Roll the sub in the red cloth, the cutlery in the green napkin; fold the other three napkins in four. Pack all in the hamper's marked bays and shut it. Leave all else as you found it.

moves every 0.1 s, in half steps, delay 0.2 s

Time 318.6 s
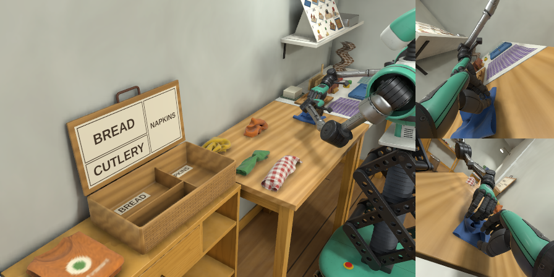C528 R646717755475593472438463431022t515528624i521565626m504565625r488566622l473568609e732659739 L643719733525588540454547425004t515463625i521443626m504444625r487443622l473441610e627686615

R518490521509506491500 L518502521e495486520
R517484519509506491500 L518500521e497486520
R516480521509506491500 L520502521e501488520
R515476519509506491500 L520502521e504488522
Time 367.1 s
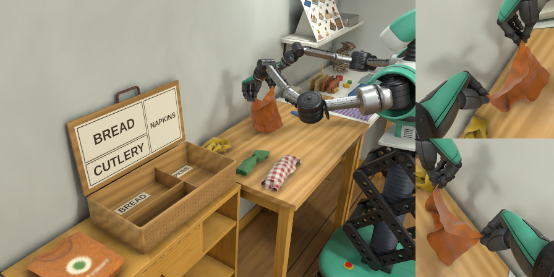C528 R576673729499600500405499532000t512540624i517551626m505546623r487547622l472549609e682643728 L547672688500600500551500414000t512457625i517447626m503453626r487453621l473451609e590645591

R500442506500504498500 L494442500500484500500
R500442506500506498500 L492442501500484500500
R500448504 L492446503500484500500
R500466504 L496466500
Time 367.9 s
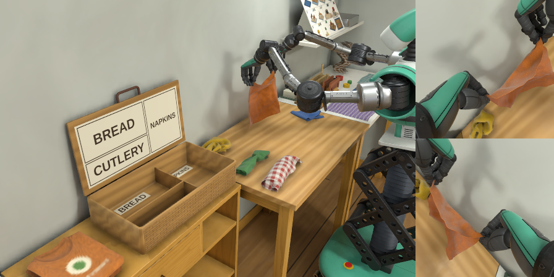C528 R576658730500600500407500535000t512540624i517551626m505546623r487547622l472549609e679635727 L545657689500600500563500422000t512457625i517447626m503453626r487453621l473451609e589638595

hold
hold
hold
hold
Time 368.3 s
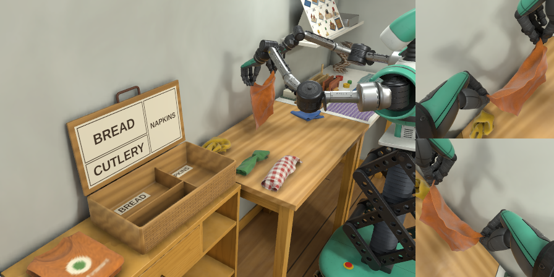C528 R576658730500600500406500535000t512540624i517551626m505546623r487547622l472549609e679635727 L545657689500600500563500422000t512457625i517447626m503453626r487453621l473451609e589638595

hold
hold
R500498500500502502500
hold
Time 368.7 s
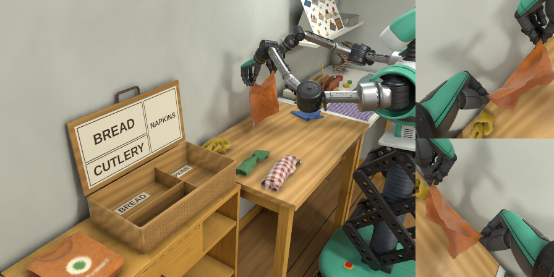C528 R576658730500600500407500536000t512540624i517551626m505546623r487547622l472549609e679635727 L545657689500600500562500422000t512457625i517447626m503453626r487453621l473451609e589638595

R502500500500500500500
hold
hold
hold
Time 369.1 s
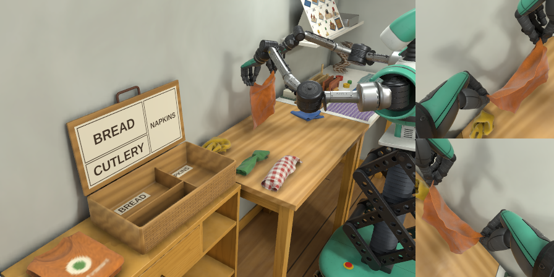C528 R576658730500600500407500536000t512540624i517551626m505546623r487547622l472549609e679636727 L545657689500600500562500422000t512457625i517447626m503453626r487453621l473451609e589638595

hold
hold
hold
hold
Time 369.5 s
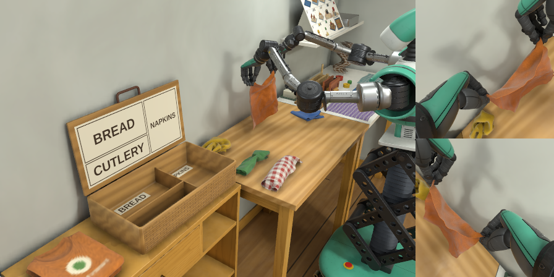C528 R576658730500600500407500536000t512540624i517551626m505546623r487547622l472549609e679636727 L545657689500600500562500422000t512457625i517447626m503453626r487453621l473451609e589638595

hold
hold
hold
hold
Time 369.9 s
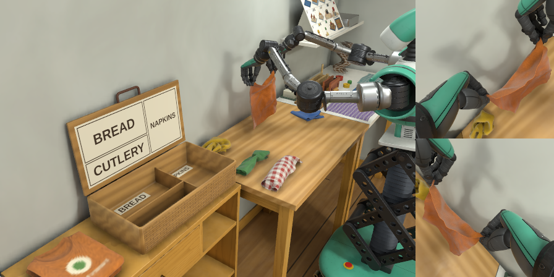C528 R576658730500600500407500536000t512540624i517551626m505546623r487547622l472549609e679636727 L545657689500600500562500422000t512457625i517447626m503453626r487453621l473451609e589638595

hold
hold
hold
hold
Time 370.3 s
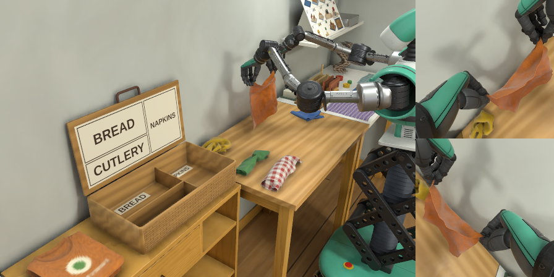C528 R576658730500600500407500536000t512540624i517551626m505546623r487547622l472549609e679636727 L545657689500600500562500422000t512457625i517447626m503453626r487453621l473451609e589638595

hold
hold
hold
hold
hold
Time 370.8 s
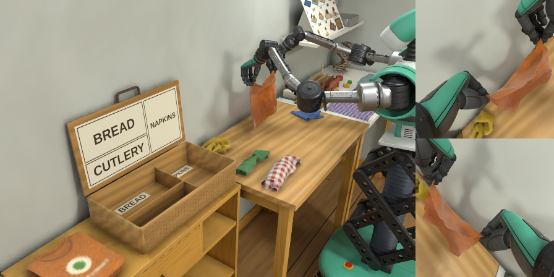C528 R576658730500600500407500536000t512540624i517551626m505546623r487547622l472549609e679636727 L545657689500600500562500422000t512457625i517447626m503453626r487453621l473451609e589638595

hold
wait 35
R513500517500504500500 L504500504500496500500
R525502536500506500500e526498520 L507502510500494500500
R529504540500508500500 L509504511500492500500
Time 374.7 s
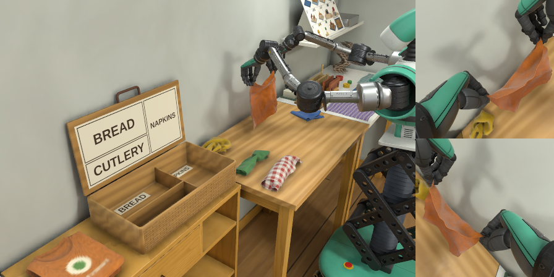C528 R577658731500600500407500537000t512540624i517551626m505546623r487547622l472549609e680636728 L545657689500600500563500423000t513457625i517447626m503453626r487453621l473451609e590638595

R524506532500506500500 L509508509500492500500
R521514516500504500500 L512514503
R520518503500504500500 L518518497500498500500e497504488
R529524492 L527524488498498500500
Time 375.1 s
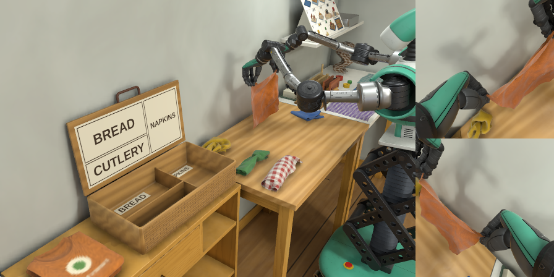C528 R583661738500600500409500541000t512540624i517551626m505546623r487547622l472549609e685637732 L548660691500600500567500426000t513457625i517447626m503453626r487453621l473451609e590639596

R537530485 L537530481500496500500
R545536481500502500500 L544536477
R546538475 L546538475500498500500
R546538471498502498500 L546538473
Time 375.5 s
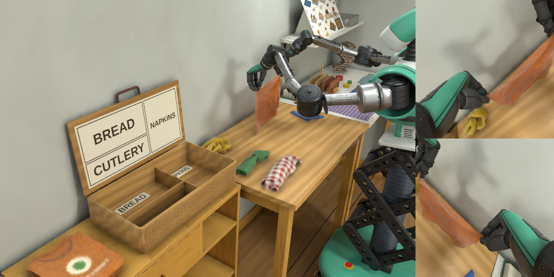C528 R589666735499600501409499542000t512540624i517551626m505546623r487547622l472549609e692641735 L554665688500600501568501427000t513457625i517447626m503453626r487453621l473451609e589642590

R544536471498502498500 L544538471498498498500
R542534473 L542534471
R540534473 L540532471
R540532471e535510509 L542530471
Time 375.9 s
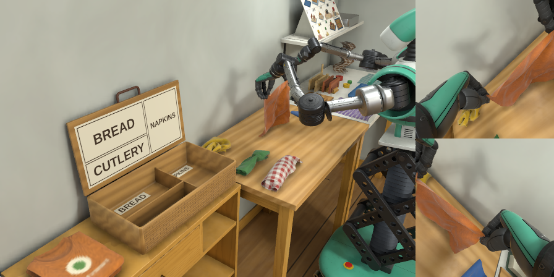C528 R599674729500600500410500544000t512540624i517551626m505546623r487547622l472549609e701646738 L563673682500600500569500428000t513457625i517447626m503453626r487453621l473451609e590647582

R542530469 L542530469
R542528469 L542530469
R542528471 L542530469
R542530471 L542528469
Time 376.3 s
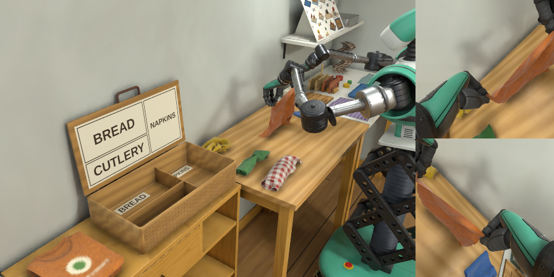C528 R607680723500600500410500544000t512540624i517551626m505546623r487547622l472549609e708649740 L572679675500600500569500428000t513457625i517447626m503453626r487453621l473451609e591650574

R542530471 L542528469
R542530471 L542528471e508502467
R540530471 L540528471
R538528471 L540528471
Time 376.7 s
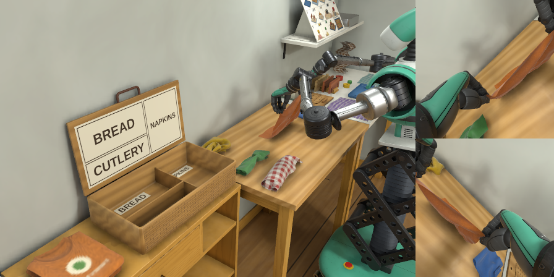C528 R616687717500600500410500544000t512540624i517551626m505546623r487547622l472549609e715652740 L581686669500600500569500428000t513457625i517447626m503453626r487453621l473451609e593652566

R540528473 L540530471
R540528473 L538528473
R538528473 L538528473
R538530471498502500500e524504500 L538528471
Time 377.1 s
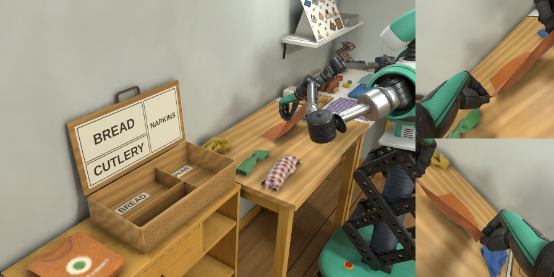C528 R624692711500600501410500544000t512540624i517551626m505546623r487547622l472549609e721654740 L589692663500600500569500428000t513457625i517447626m503453626r487453621l473451609e595653560

R534526473 L536526473
R523516484 L523516484
hold
L500500500
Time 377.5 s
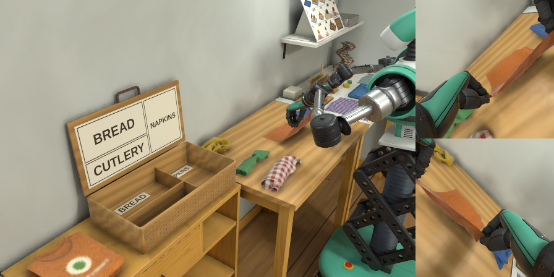C528 R631698706500600500410500544000t512540624i517551626m505546623r487547622l472549609e725655740 L596697658500600500569500428000t513457625i517447626m503453626r487453621l473451609e597654556

hold
hold
hold
hold
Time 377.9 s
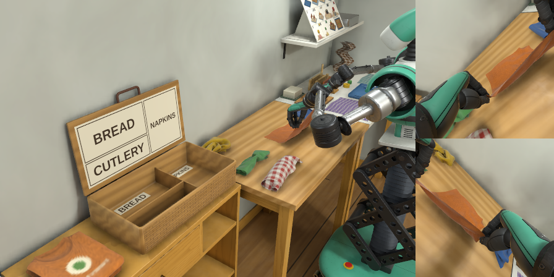C528 R631698706500600500410500544000t512540624i517551626m505546623r487547622l472549609e725655740 L596697658500600500569500428000t513457625i517447626m503453626r487453621l473451609e597654556

hold
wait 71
R500500500 L498500500
R496504504500502500500 L487504511500502500500
R491510509500506500500 L476508522500506500500
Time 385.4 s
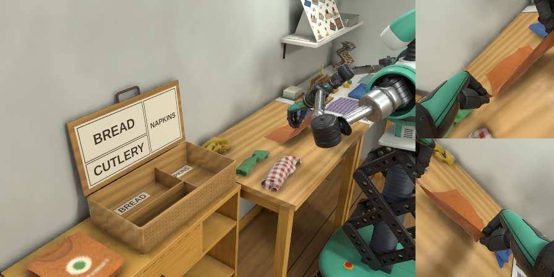C528 R631698706500600500410500544000t512540624i517551626m505546623r487547622l472549609e725655740 L595697658500600500569500428000t513457625i517447626m503453626r487453621l473451609e597654556

R487512511500506500500 L470510528500508500500
R485514513500506500500 L470512530500508500500
R487514515500508500500 L470514528502506500500
R487516515500508500500 L470514528502506500500e493502521
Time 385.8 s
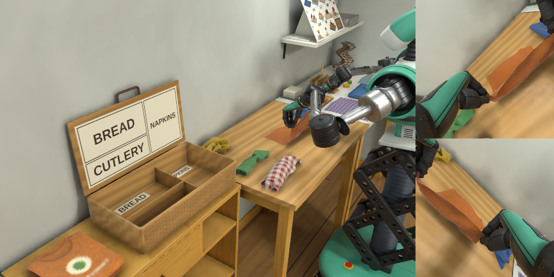C528 R628700708500600500413500548000t512540624i517551626m505546623r487547622l472549609e723656740 L589699664500600499565499424000t513457625i517447626m503453626r487453621l473451609e596655559

R485516513500508500500 L470514526500506502500
R483516515500508500500 L472516526500508502500
R481518517500506500500 L472518526502506500500
R481520519500506502500 L472520528502506500500
